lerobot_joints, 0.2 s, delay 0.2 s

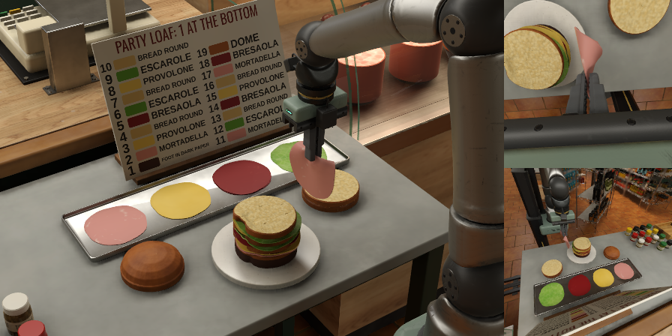R joints 105 10 17 113 -3 57 4, 43 -425 196, 0 0 -100, -100 1 0, 4. Torso joints 512. Camera 820 605 1070, -43 -69 -58, -84 53 -1
{"j1.pos": 105.0, "j2.pos": 9.8, "j3.pos": 17.2, "j4.pos": 113.0, "j5.pos": -3.4, "j6.pos": 57.4, "j7.pos": 4.0, "grip.pos": 3, "t1.pos": 512.3}

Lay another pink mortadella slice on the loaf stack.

{"j1.pos": 93.4, "j2.pos": 13.0, "j3.pos": 17.8, "j4.pos": 112.9, "j5.pos": -18.6, "j6.pos": 59.1, "j7.pos": 24.6, "grip.pos": 0, "t1.pos": 512.3}
